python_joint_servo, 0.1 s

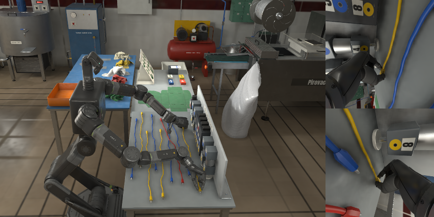R joints 59 31 -62 57 6 -65 23, 658 -406 13, 0 -70 -72, 100 0 0, 1, tips 15 36 124, 16 59 126, 7 45 63, -10 43 55, -22 42 51. L joints 71 25 -93 72 18 -73 41, 637 234 15, 15 68 -72, -98 21 0, 5, tips 15 -32 125, 16 -59 127, 7 -45 62, -10 -43 55, -22 -42 51. Torso joints 305. Base. Camera 359 -1601 1181, 5 88 -48, 100 -5 3
right.servo_j([1.022, 0.535, -1.080, 1.003, 0.109, -1.131, 0.407])
right.gripper.move(0.001)
right.move_thumb(0.015, 0.036, 0.124)
right.move_index(0.016, 0.059, 0.126)
right.move_middle(0.007, 0.045, 0.063)
right.move_ring(-0.010, 0.043, 0.055)
right.move_little(-0.022, 0.042, 0.051)
left.servo_j([1.245, 0.437, -1.622, 1.260, 0.308, -1.266, 0.707])
left.gripper.move(0.005)
left.move_thumb(0.015, -0.032, 0.125)
left.move_index(0.016, -0.059, 0.127)
left.move_middle(0.007, -0.045, 0.062)
left.move_ring(-0.010, -0.043, 0.055)
left.move_little(-0.022, -0.042, 0.051)
torso.move(0.305)
base.move(0.000, 0.000, 0.000)

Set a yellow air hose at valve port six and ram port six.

right.servo_j([1.021, 0.534, -1.081, 0.999, 0.112, -1.129, 0.406])
right.gripper.move(0.000)
right.move_thumb(0.019, 0.066, 0.109)
right.move_index(0.022, 0.026, 0.108)
right.move_middle(0.006, 0.045, 0.063)
left.servo_j([1.246, 0.439, -1.621, 1.262, 0.309, -1.267, 0.706])
left.gripper.move(0.007)
left.move_thumb(0.016, -0.032, 0.124)
left.move_index(0.017, -0.060, 0.126)
left.move_middle(0.006, -0.045, 0.062)
left.move_ring(-0.010, -0.044, 0.055)
left.move_little(-0.021, -0.041, 0.051)
